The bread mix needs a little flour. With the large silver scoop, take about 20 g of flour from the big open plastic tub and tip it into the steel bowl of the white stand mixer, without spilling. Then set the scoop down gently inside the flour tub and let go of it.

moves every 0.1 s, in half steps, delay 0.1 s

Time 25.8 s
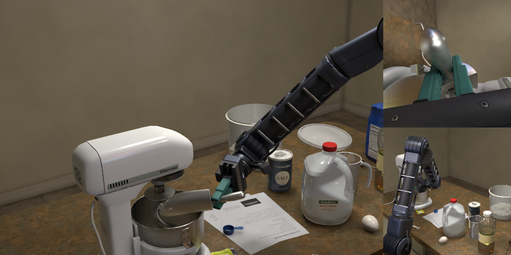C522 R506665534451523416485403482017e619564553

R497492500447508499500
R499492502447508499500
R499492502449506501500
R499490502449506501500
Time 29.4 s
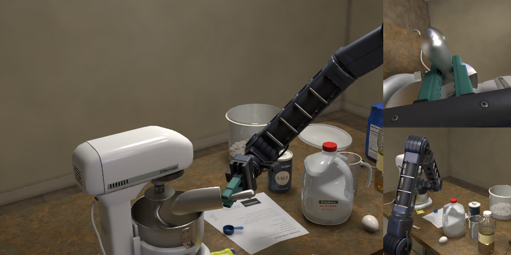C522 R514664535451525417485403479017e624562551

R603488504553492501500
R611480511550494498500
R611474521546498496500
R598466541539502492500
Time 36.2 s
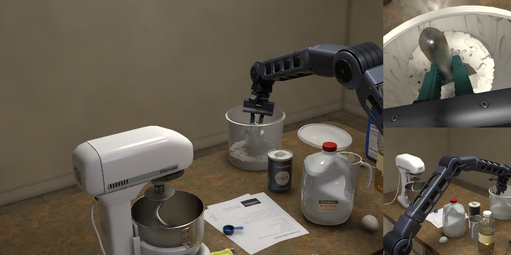C522 R549687695483597480403488522017e611596598

hold
hold
R502496501
R503490502
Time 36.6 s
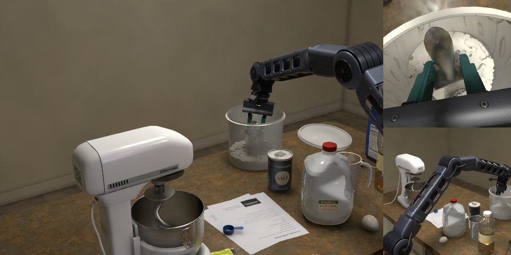C522 R549687695483597480403488522036e611596598

R505480504
R507464508
R508446509
R508426509
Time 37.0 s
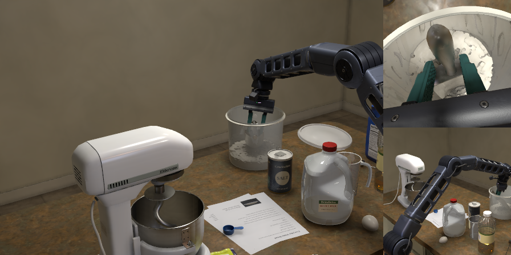C522 R549684696483597481403488522036e611595598

R507410508
R505396507
R503384505
R503374502
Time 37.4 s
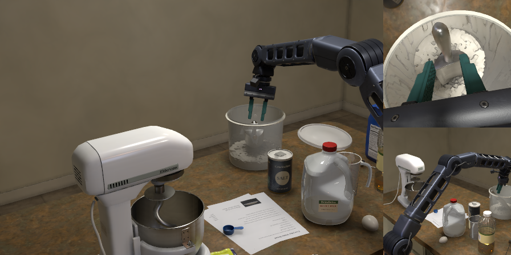C522 R550670697483597481403488523036e613593597

R503374500
R501384498
R500404500
R500428500
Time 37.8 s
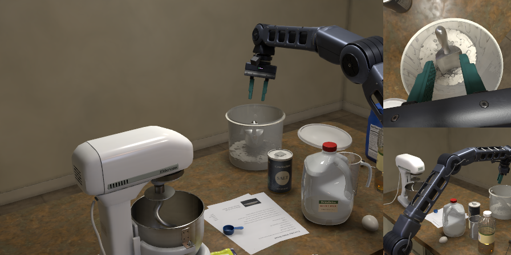C522 R551651697483597481403488523036e615591596

R500452500
hold
R500488500
hold
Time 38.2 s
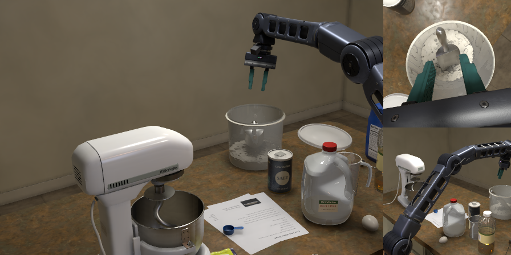C522 R551643697483597481403488523036e615591596

hold
hold
hold
hold
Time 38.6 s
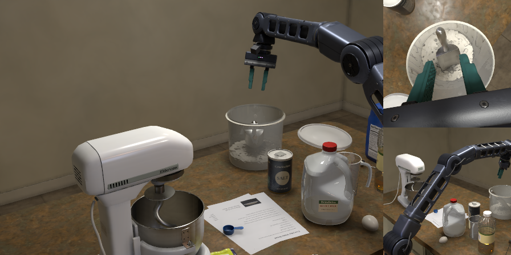C522 R551643697483597481403488523036e615591596

hold
hold
hold
hold
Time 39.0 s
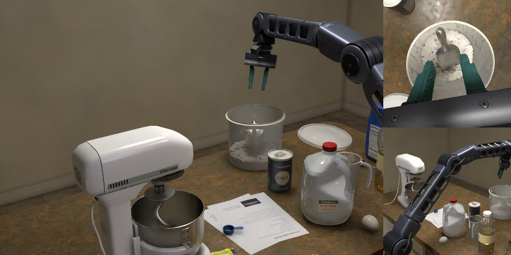C522 R551643697483597481403488523036e615591596

hold
hold
hold
hold
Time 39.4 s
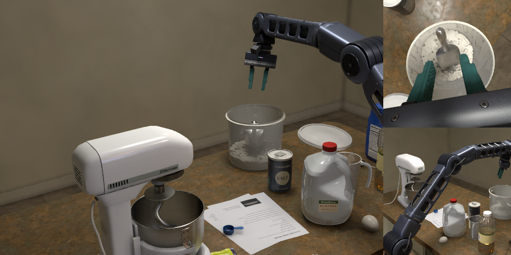C522 R551643697483597481403488523036e615591596

hold
hold
hold
hold
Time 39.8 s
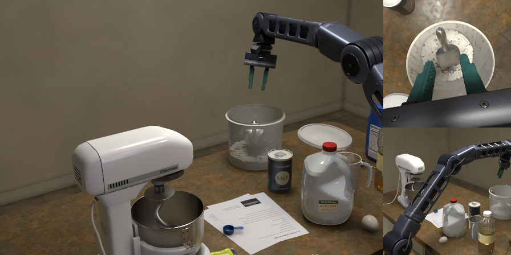C522 R551643697483597481403488523036e615591596

done
